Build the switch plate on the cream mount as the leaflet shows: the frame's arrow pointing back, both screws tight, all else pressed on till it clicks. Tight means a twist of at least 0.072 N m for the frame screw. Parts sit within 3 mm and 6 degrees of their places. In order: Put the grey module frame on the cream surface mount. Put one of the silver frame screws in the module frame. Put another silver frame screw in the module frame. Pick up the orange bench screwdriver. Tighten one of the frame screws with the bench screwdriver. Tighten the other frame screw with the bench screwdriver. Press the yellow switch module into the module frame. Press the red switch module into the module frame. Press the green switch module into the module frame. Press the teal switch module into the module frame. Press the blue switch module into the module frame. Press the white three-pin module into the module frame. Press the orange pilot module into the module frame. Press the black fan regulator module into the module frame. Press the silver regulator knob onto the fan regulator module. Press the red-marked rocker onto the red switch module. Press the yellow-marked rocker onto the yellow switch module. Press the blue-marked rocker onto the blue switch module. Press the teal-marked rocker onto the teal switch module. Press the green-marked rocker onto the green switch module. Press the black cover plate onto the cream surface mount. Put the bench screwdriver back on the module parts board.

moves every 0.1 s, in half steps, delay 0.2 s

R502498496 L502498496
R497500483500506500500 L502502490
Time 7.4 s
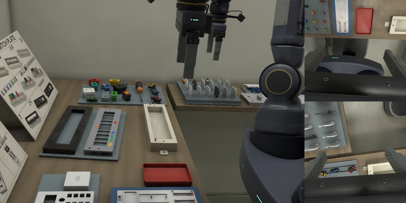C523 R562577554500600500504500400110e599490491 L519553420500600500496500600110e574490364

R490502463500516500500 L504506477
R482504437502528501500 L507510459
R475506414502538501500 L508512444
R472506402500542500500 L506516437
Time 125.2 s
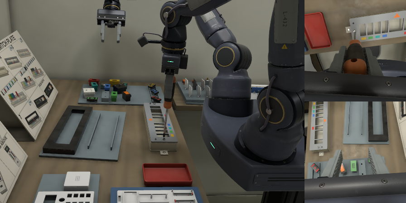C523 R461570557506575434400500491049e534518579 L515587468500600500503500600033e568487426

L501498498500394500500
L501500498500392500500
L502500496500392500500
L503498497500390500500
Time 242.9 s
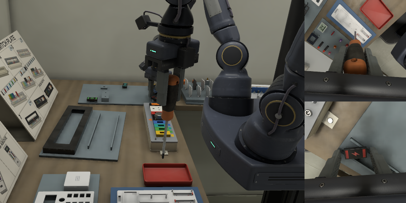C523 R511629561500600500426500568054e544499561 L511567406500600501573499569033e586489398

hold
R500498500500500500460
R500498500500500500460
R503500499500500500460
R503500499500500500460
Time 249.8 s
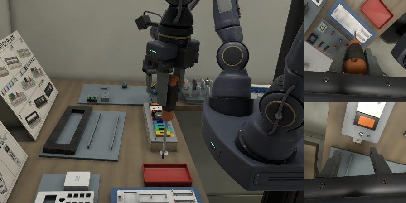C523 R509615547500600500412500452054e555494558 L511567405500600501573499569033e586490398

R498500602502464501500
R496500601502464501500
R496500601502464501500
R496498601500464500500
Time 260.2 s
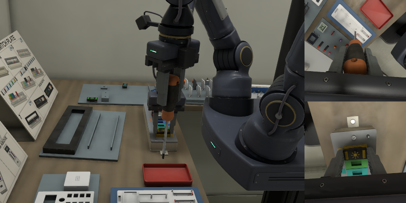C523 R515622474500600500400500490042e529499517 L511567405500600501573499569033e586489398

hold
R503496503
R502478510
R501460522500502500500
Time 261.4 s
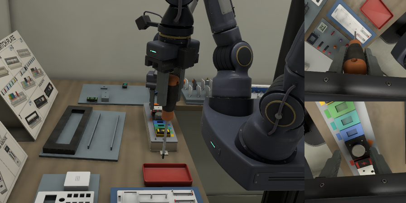C523 R513615504501600499402501522054e541493538 L511567405500600501573499569033e586489398

R496498601501534498500
R498500602500534500500
R497500599502534501500
R496498601503534499500
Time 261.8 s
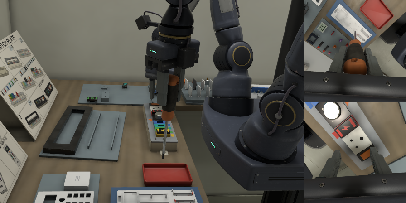C523 R512614526501600498412502547054e550492548 L511567405500600501573499569033e586489398

R496498601501534498500
R496500601500536500500
R497500599500536500500
R497498599500534500500
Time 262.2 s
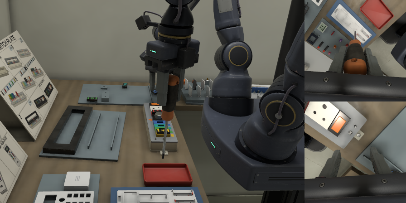C523 R511614547502600498427503568054e555492553 L511567405500600501573499569033e586489398

R498498602501534498500
R497500599501534498500e488512521
R496504591500530500500
R498510578500522500500
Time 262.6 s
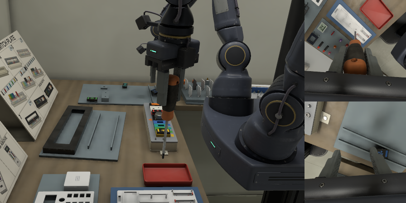C523 R511615569502600497447504584054e555493556 L511567405500600501573499569033e586489398

R500518553502512501500
R500524529
R501516512
R501506503500500500500
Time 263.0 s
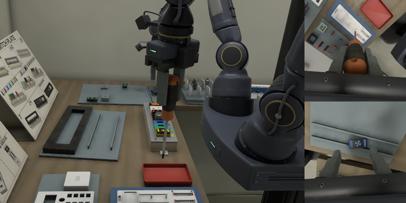C523 R510618583501600497459503591054e550496560 L511567406500600500573499569033e586490398

hold
R503498499
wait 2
R503498497
hold
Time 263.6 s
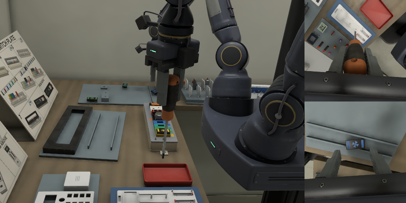C523 R510619584501600497459504591054e548497561 L511567406500600500573499569033e586489398

hold
hold
R497504497505500494500
R494512495512498488500
R495520496515496482500
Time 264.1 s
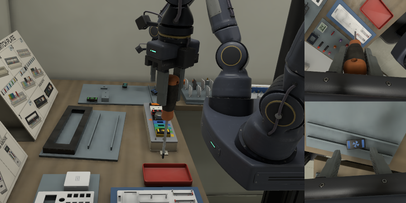C523 R510619584501600497459503591054e548497561 L511567406500600500573499569033e586489398

R500526500515498481500
R501528503512498488500
R505528502507500494500
R508524501
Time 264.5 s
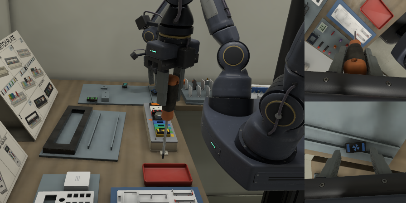C523 R509623583513599506458500591054e539500559 L511567405500600500573500569033e586490398

R506518501500500500500
hold
hold
hold
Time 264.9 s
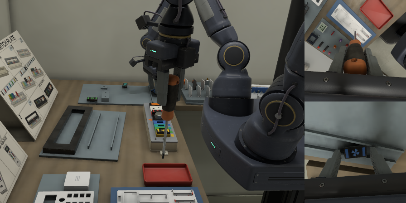C523 R510629584516598509458498591054e534503558 L511567406500600500573499569033e587490398

R503498499500500500460
R503500499500500500460
R502500501500500500460
hold
R500498500500500500460
R501498498500500500490
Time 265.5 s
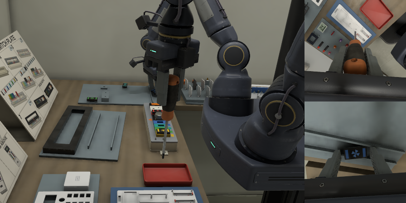C523 R510629584516598509458498591050e533503558 L511567406500600500573499569033e586490398

R501498498500500500490
R503498499500500500490
R502486501499498502500
R502462501
R500438489499490502500
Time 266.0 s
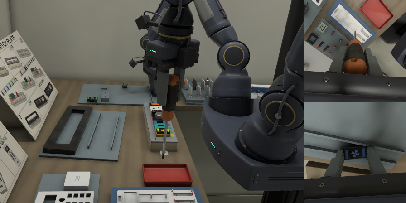C523 R510629584516598509458499591042e533503558 L511567406500600500573499569033e586490398

R502424472498476505500
R502432446495466506500
R504460423495464506500
R503484407493462506500
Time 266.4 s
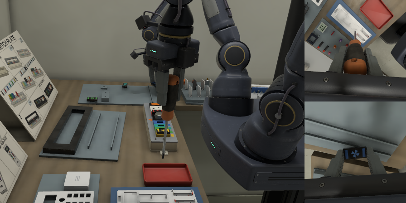C523 R509618581513599509450498586042e544497556 L511567406500600500573499569033e586490398

R503496401493462506500
R506498400493462506500
R506498400491464505500
R506500400491462505500
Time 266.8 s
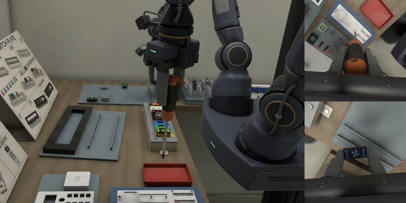C523 R510612563506600508428499569042e554492553 L511567405500600500573499569033e586489398

R507500398491462505500
R506500400489464504500
R506500400489464504500
R508500400490464502500
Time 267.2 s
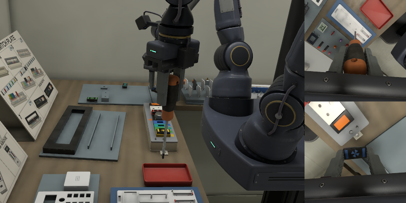C523 R511612541500600503411499547042e556491551 L511567405500600500573499569033e586489398

R508498400488462501500
R508498400488462501500e467504485
R507498398488462501500e463506481
R508502405489466500500e460508473
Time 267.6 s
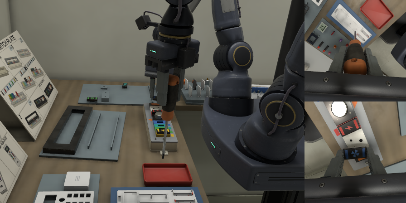C523 R512612520499600496402500521042e552491547 L511567405500600500573499569033e586489398

R508504414492470499500e460510471
R506510433494478499500
R504520456
R503520475
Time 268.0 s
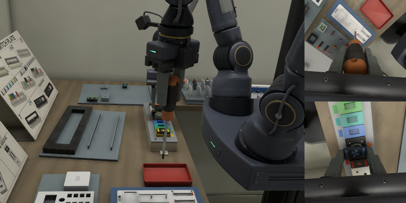C523 R513613499501599490400500495042e543492542 L511567405500600500573499569033e586489398

hold
hold
hold
hold
